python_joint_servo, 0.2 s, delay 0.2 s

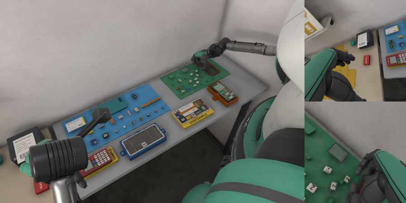R joints 1 56 -9 70 53 -33 11, 443 -570 18, 0 0 -100, 95 -32 1, 7, tips 17 31 106, 18 63 108, 6 44 74, -10 40 66, -22 39 59. L joints 19 52 0 134 49 -99 34, 415 274 340, 0 0 -100, -100 0 0, 96, tips 15 12 123, 21 -106 124, 4 -106 125, -12 -107 122, -28 -104 102. Torso joints 342. Base. Camera 116 328 812, 39 -53 -75, -83 -56 -3
right.servo_j([0.014, 0.986, -0.162, 1.228, 0.927, -0.584, 0.192])
right.gripper.move(0.007)
right.move_thumb(0.017, 0.031, 0.106)
right.move_index(0.018, 0.063, 0.108)
right.move_middle(0.006, 0.044, 0.074)
right.move_ring(-0.010, 0.040, 0.066)
right.move_little(-0.022, 0.039, 0.059)
left.servo_j([0.335, 0.913, -0.001, 2.338, 0.850, -1.723, 0.590])
left.gripper.move(0.096)
left.move_thumb(0.015, 0.012, 0.123)
left.move_index(0.021, -0.106, 0.124)
left.move_middle(0.004, -0.106, 0.125)
left.move_ring(-0.012, -0.107, 0.122)
left.move_little(-0.028, -0.104, 0.102)
torso.move(0.342)
base.move(0.000, 0.000, 0.000)

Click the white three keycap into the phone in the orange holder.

right.servo_j([0.050, 0.961, -0.195, 1.190, 0.955, -0.572, 0.122])
right.gripper.move(0.008)
right.move_thumb(0.017, 0.031, 0.107)
right.move_middle(0.006, 0.043, 0.074)
right.move_ring(-0.010, 0.041, 0.066)
right.move_little(-0.021, 0.039, 0.059)
